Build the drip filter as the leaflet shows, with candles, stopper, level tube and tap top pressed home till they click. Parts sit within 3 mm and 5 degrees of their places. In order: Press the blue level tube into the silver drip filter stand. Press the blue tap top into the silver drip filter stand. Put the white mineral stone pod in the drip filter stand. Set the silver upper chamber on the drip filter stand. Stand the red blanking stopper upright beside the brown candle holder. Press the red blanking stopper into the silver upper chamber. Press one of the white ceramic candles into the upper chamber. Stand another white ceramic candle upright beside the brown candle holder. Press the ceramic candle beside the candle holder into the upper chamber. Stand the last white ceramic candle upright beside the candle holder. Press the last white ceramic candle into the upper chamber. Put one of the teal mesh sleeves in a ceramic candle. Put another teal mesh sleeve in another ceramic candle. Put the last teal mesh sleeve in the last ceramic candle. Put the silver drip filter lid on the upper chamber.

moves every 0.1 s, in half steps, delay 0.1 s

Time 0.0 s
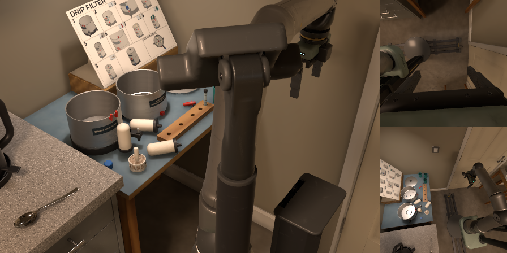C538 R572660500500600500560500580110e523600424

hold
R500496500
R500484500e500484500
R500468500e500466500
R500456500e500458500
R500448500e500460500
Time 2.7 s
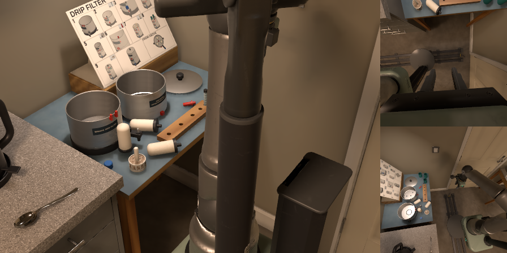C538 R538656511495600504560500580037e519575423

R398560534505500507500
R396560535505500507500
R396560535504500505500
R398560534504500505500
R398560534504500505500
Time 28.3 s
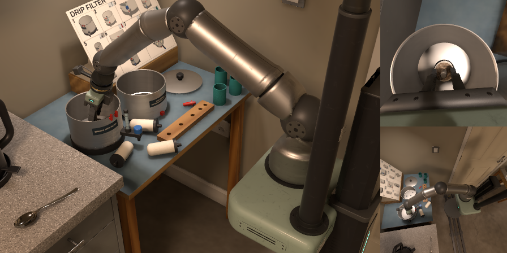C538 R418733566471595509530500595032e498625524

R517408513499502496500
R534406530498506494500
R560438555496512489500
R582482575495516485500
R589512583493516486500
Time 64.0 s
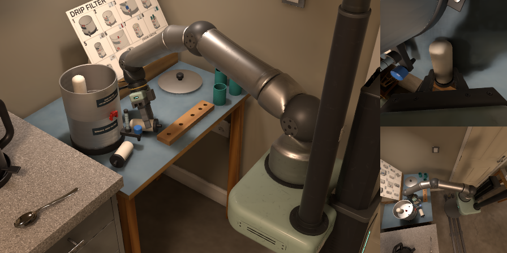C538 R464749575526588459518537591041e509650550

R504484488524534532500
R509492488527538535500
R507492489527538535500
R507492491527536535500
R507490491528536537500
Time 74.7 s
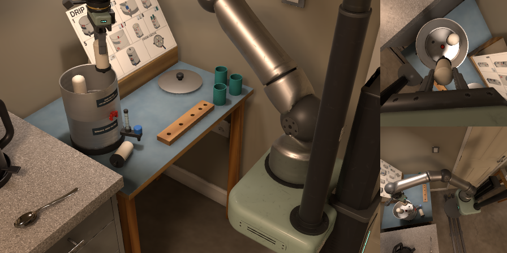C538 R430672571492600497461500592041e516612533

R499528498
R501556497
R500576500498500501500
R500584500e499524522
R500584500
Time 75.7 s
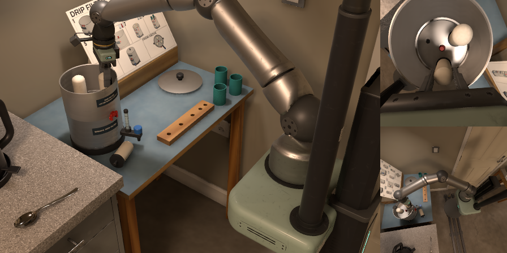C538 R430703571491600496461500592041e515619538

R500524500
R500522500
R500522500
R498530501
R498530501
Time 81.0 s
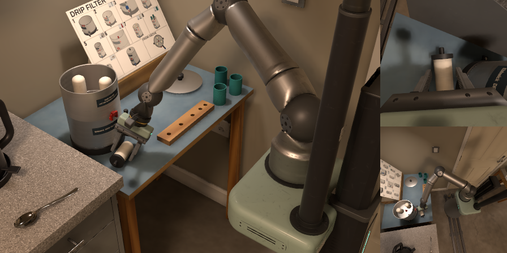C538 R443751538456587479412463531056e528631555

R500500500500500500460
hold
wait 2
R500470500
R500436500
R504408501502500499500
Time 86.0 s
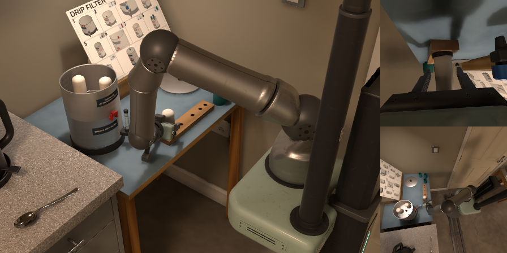C538 R481739566530549582406500535060e485627492

R499490498447514523500
R499492498447514525500
R499492498448514527500
R499492498449514529500
R499492498449514529500
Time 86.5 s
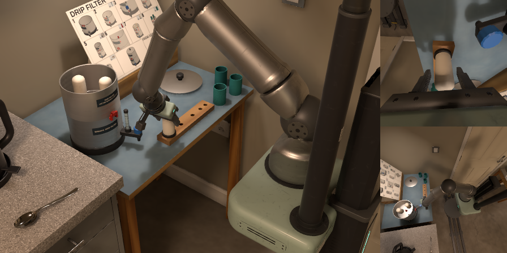C538 R481737565523587543412500547060e507608515

R497492499449514531500
R497494499451514530500
R497496499461512527500
R499496498471510521500
R499498498483504512500
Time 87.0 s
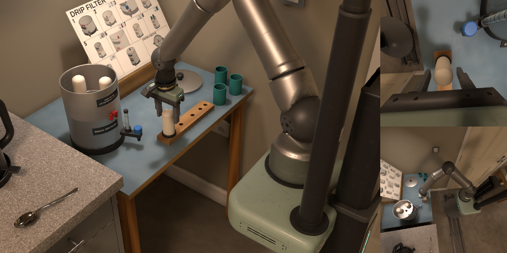C538 R480735565500600500419500558060e533606540

hold
hold
hold
R500500500500500500460
R500500500500500500460
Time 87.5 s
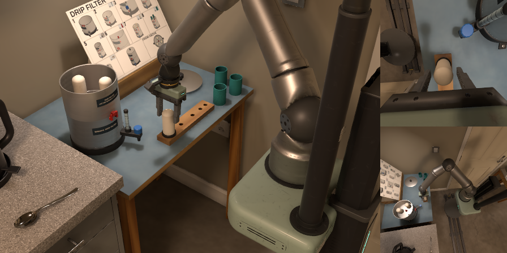C538 R480734565494600493420500560060e538608544

R500500500500500500460
R500500500500500500490
R500500500500500500490
R500500500500500500490
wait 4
R500470500
R500438500
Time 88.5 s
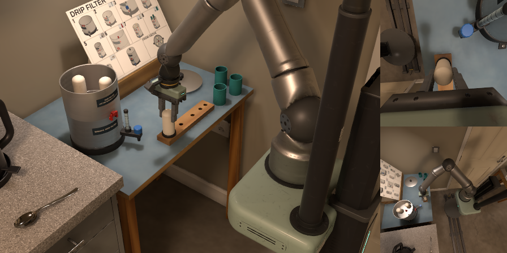C538 R480732565494600493420500560039e539606543

R502410499
R500394500
R497384499
R495384498
R484388497499498498500
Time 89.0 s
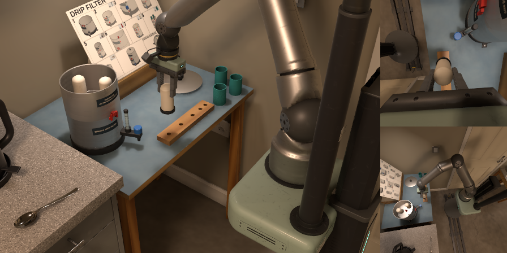C538 R480703565494600493420499560039e548593531

R469390496499496498500
R450400490500492500500
R431412486500488500500
R414428484500486500500
R402446482500486500500
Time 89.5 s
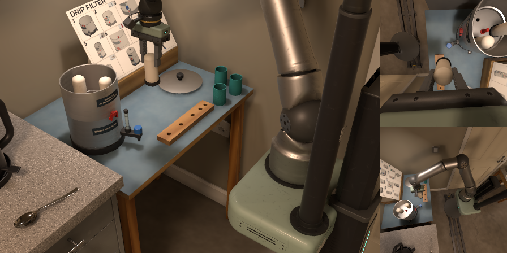C538 R467678562496600493416500554039e546590526

R395466480500484500500
R389478480500482500500
R387484481498482501500
R386486479499484503500
R389486480501484502500
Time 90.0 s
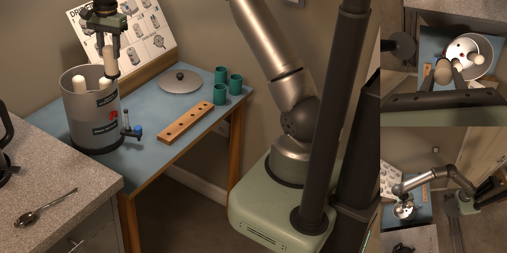C538 R437670557497600491408501539039e525602530

R398492481501484502500
R430512487501490502500
R464528496503494501500
R487518500
hold
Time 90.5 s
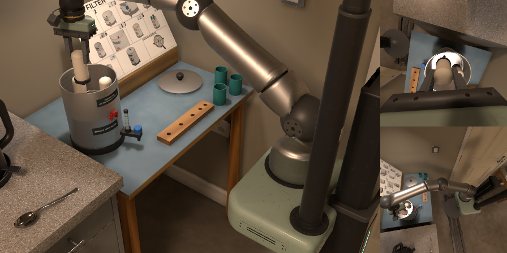C538 R417672553498600492404500529039e503621527

hold
hold
R500530500
R500560500499500503500
R501578502
R503584501
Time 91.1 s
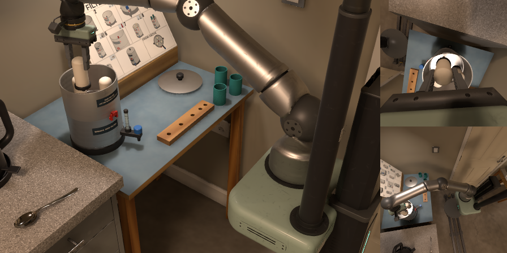C538 R417679553497600491404500529039e504621529

R500584500
R500576500e498522518
R500556500
R500538500
R500526500
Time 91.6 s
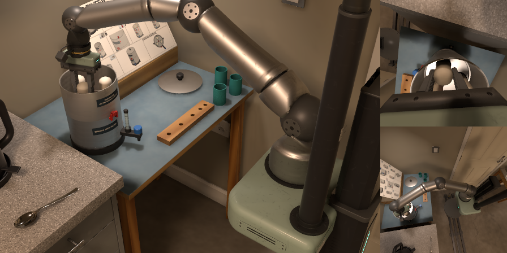C538 R417701553496600491404499529039e504626533

R502524499
R500522500
R500520500
R500524500
R499530498
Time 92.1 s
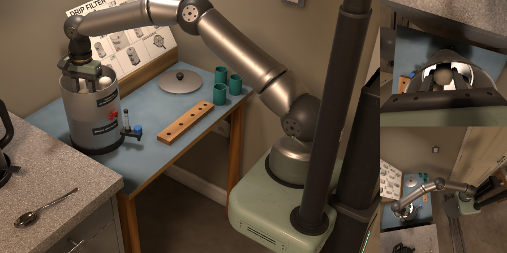C538 R417706553496600491404499529039e504628534

R499530498
R500528500
R500514500
R500500500
R502496499
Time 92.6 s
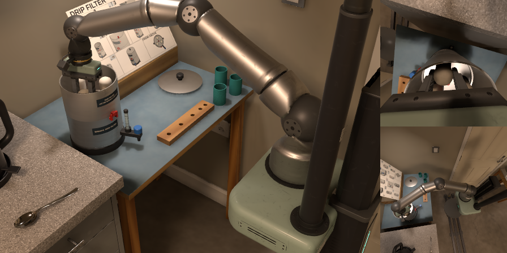C538 R417706553497600491404499529039e504628534

hold
hold
hold
R500498500500500500521
hold
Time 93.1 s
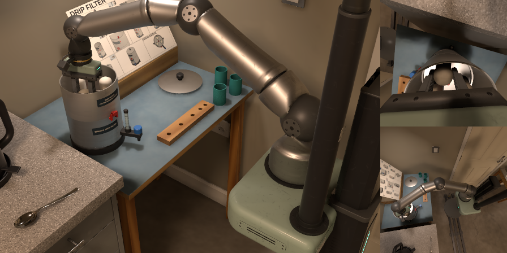C538 R417706553497600492404499529057e504627534

hold
hold
R500500500
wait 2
R500470500
R501434502
R508408506500502500500
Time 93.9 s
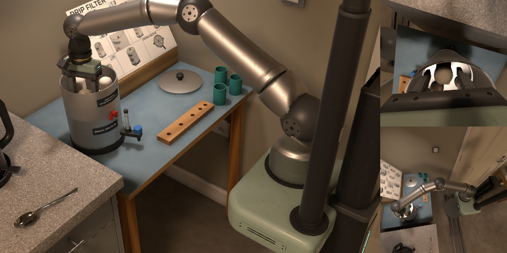C538 R417703553497600491404499529060e504626533

R521400512500506500511
R548418527500512500500
R576450545499518498500
R590494555497520499500
R594528556500520500500
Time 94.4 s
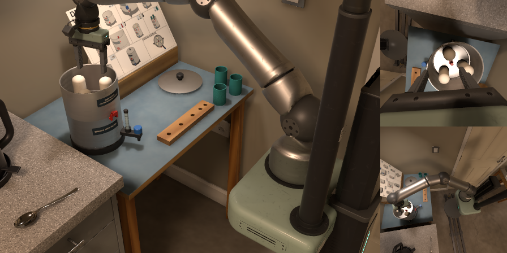C538 R427681559496600492407499538071e514614533

R594544556500522500500e571470526
R594548556499522498500e564480526
R592552556499520498500
R592550554500520500500
R594550556500522500500
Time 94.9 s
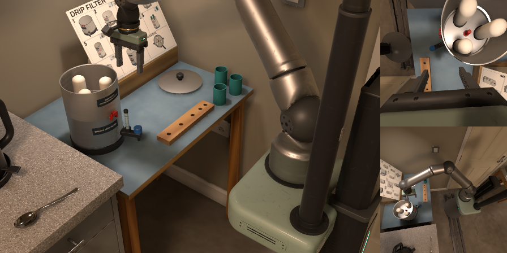C538 R454693575495600493417500556071e533606540

R594550556500522500500
R592550554500520500500
R592550554499520498500
R592552554499522498500
R592552556500522500500
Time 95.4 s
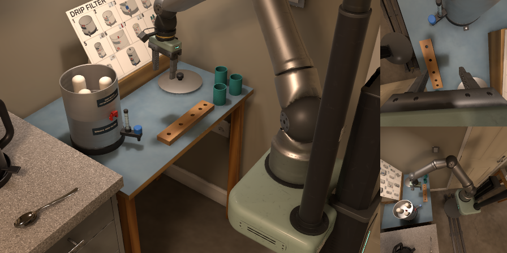C538 R482708592493600494432500573071e548606546

R594550556500520500500
R594550556500520500500
R592550554500520500500
R592550554500520500500
R589550553502522499500
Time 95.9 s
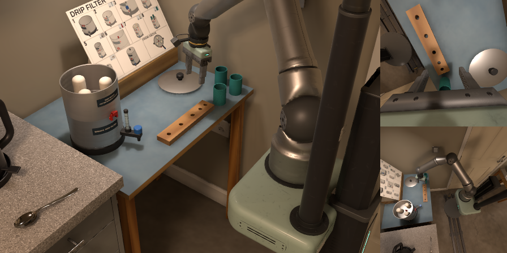C538 R508722608492600495448500585071e559612554

R586546550501520497500
R568536542500516500500
R546526528500510500500
R524512513
R508502504502502499500
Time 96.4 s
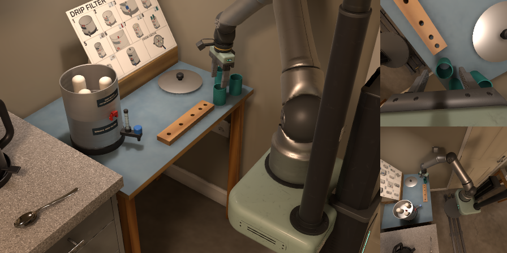C538 R527733619492600496461500592071e566618559

hold
R500500500500500500500
R498504501
R497524499
R496546499
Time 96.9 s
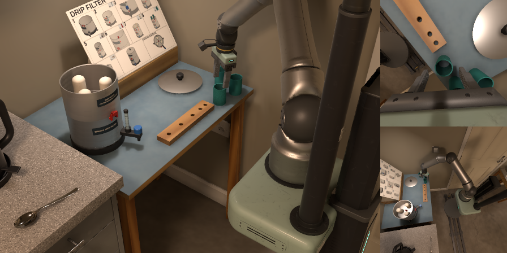C538 R527734619492600497461500592071e566619560

R497548499
R497536499
R499520498
hold
hold
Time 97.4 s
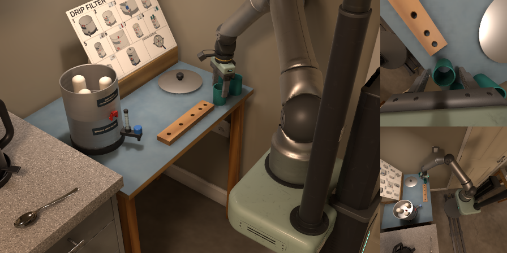C538 R526743619492600496461500592071e564624562

R501500502500500500460
R501500502500500500460
R500500500500500500460
R499500498500500500490
R500500500500500500490
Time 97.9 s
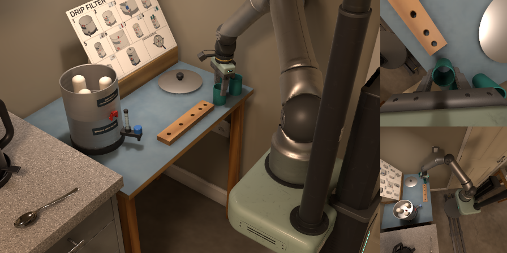C538 R526743619492600496461500592048e565624562

R500500500500500500490
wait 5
R496468499
R487436494
R458422479
R428424464
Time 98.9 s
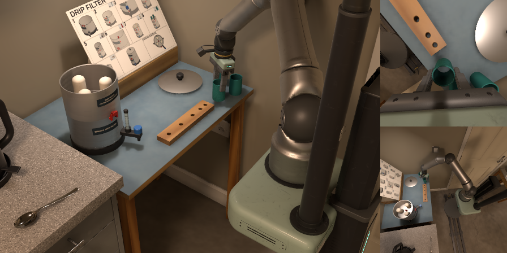C538 R525736618492600497461500592048e564620560

R412430457
R409434454
R407438454
R405436453
R405436453
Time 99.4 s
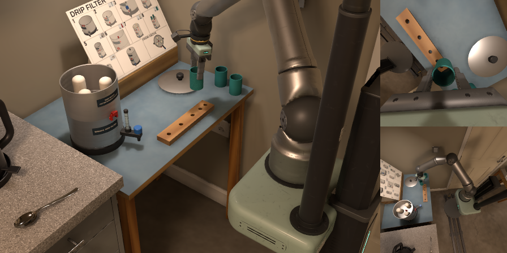C538 R502717607492600497461500592048e554608550

R405438453e463484473
R405438455
R405436455
R407436453
R407438453
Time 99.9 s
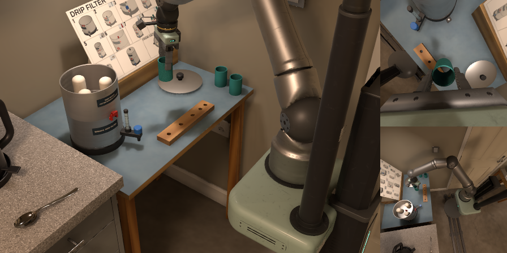C538 R475698594492600497461500592048e542603541

R405438455
R405438453
R405438453
R405440453
R407450453
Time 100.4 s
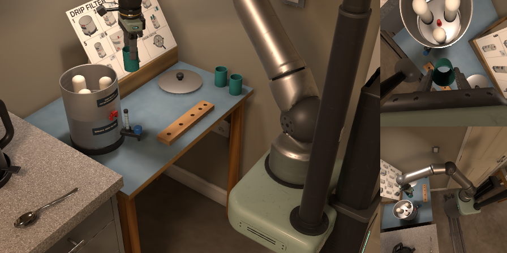C538 R446679579492600496461500592048e525606533

R412468457
R444506473
R475536490
R496530499
hold
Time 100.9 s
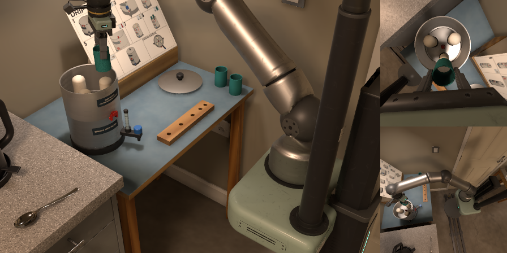C538 R430677571492600496461500592048e515612531

R500500500
hold
R500504500
R500522500
R503544501
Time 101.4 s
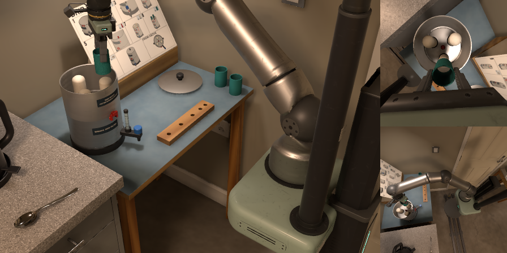C538 R430679571492600496461500592048e515612532

R501556502
R500554500
R500554500
R500556500
R500554500
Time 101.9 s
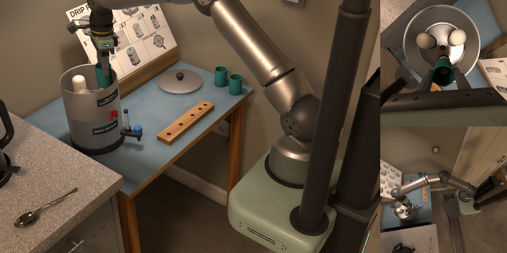C538 R430694571492600496461500592048e514616534

R500546500
R500536500
R500528500
R500522500
R500520500
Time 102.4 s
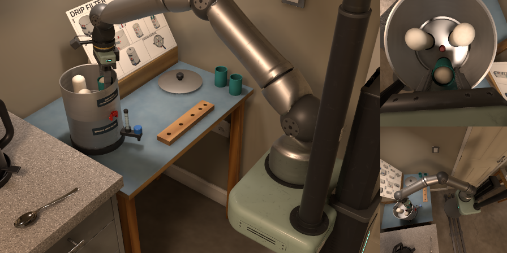C538 R430705571492600496461500592048e512619536

R500512500
R500504500
hold
hold
R500502500500500500514
hold
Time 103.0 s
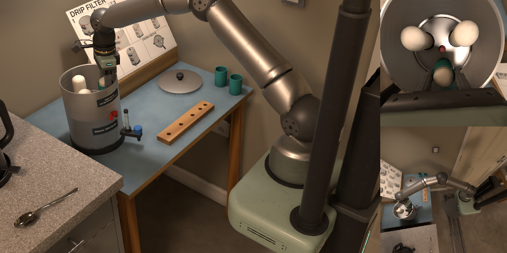C538 R430707571492600496461500592048e512619536

hold
hold
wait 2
R500466500
R503430501
R510402503500502500500
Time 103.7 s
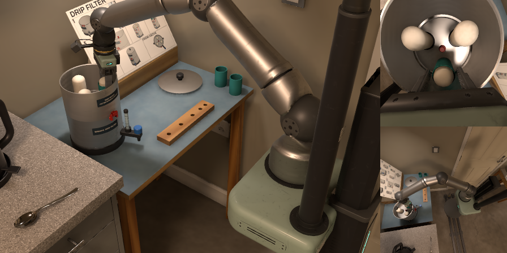C538 R430705571492600496461500592062e513618535

R520394510499508503509e533458490
R546402522499516504500e553448494
R575428533499526504500
R593470541498532507500
R602510547499536509500
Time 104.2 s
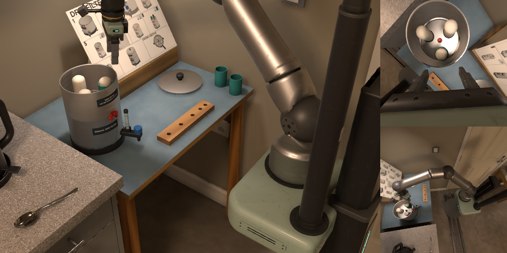C538 R443679577487599498476499597071e529602532

R605536550499536509500
R602548548499534509500
R598552550501536508500
R596552555501536508500
R591550559501534508500
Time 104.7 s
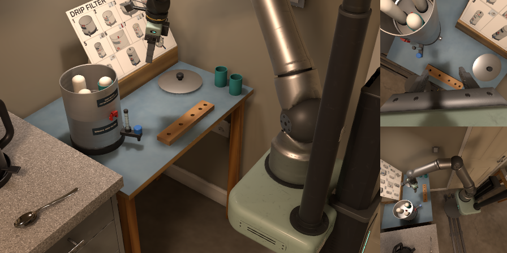C538 R469689590480598503508498600071e543595532

R591552565500534506500
R588554568502534506500
R585554572505536507500
R581550577505536507500
R579550580503534508500
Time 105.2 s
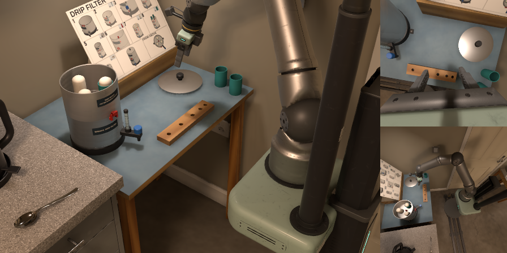C538 R496705610475596514544499590071e554599541

R577552585505534507500
R574550588506534506500
R572550589506534506500
R572550589506534506500
R571550587506534506500
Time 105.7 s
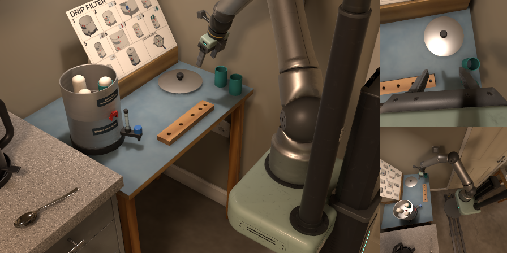C538 R515718632475594525569499573071e559608551

R565550581505530507500
R543550555504520505500
R522546526503510501500
R505528509502504499500
hold
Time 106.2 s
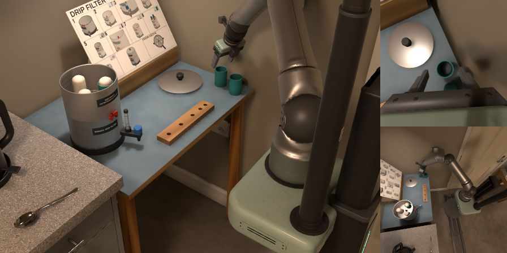C538 R530732650478592533584500555071e562623561

hold
hold
hold
R498524505
R494546508
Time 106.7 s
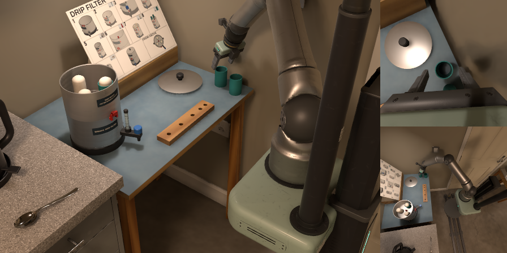C538 R530735650478591534584500555071e562625562

R494548508
R496534506
R499520503
hold
hold
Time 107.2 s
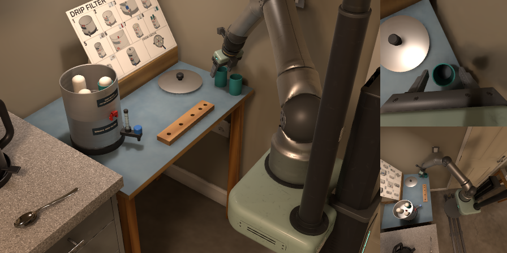C538 R529743652478591534584500555071e561631565

R500500500500500500460
R500500500500500500460
R500500500500500500460
R500500500500500500490
R500500500500500500490
R500500500500500500490
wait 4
R497468499
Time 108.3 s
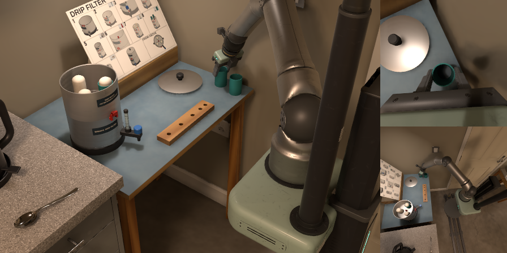C538 R529743652478591534584500555048e561631565

R495434498
R486406490
R472396480500498500500
R451398469500496500500
R435412460498494501500
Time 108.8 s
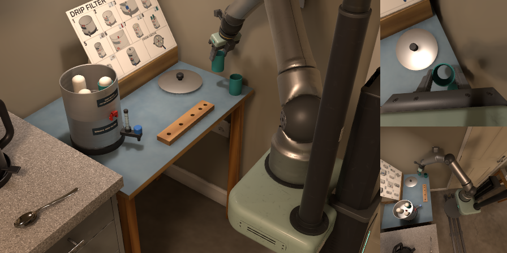C538 R524721649477591535583500555048e560618558

R419432450498492501500
R410446443500492500500
R405456441500492500500
R402460439500492500500
R402462439500492500500
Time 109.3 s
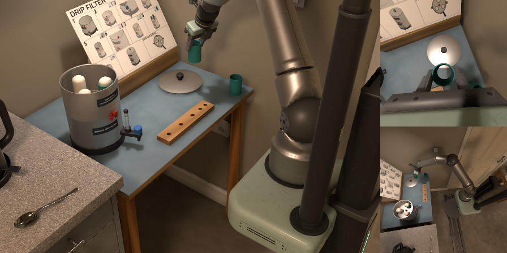C538 R500704633475591532579500561048e549605545

R403462437500492500500
R404462439500492500500
R402464439498492501500
R402462439498492501500
R402462439500492500500
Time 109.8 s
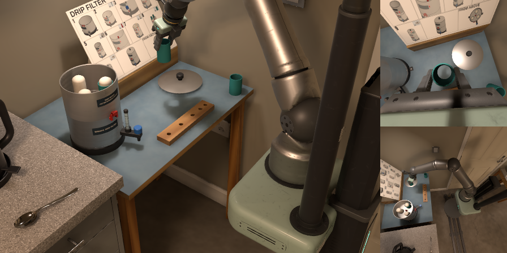C538 R472693616472591530574501567048e537599534

R402462439500492500500
R401462438500492500500
R403462437500492500500
R404462439500492500500
R402464439500492500500
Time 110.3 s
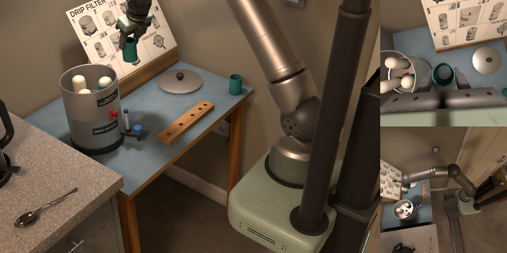C538 R445682598470591528569500573048e526598524

R401464438500492500500
R401462438500492500500
R402464439500492500500
R405478441500492500500
R415496445501492502500
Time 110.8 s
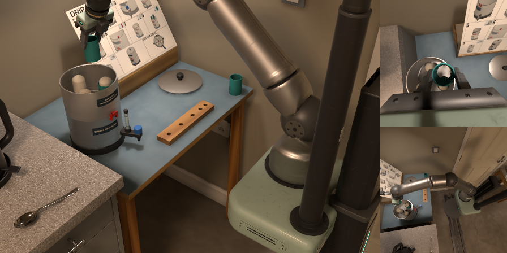C538 R418672581469592525563500578048e513604518

R446522466501494502500
R478540487
R495530498
hold
hold
